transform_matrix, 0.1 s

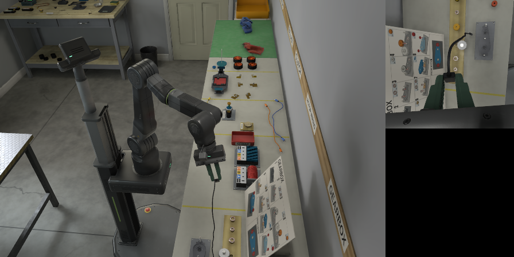R 461 -355 427, 25 -22 -94, -97 -10 -23, 16. Base. Camera 526 -1192 1350, -13 77 -63, 99 13 -5
matrix: 0.048 -0.968 0.247 0.461 -0.969 -0.105 -0.224 -0.355 0.242 -0.228 -0.943 0.427; gripper: 0.016
base: 0.000 0.000 0.000

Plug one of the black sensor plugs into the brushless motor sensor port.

matrix: 0.039 -0.976 0.213 0.448 -0.968 -0.089 -0.233 -0.325 0.247 -0.197 -0.949 0.467; gripper: 0.000
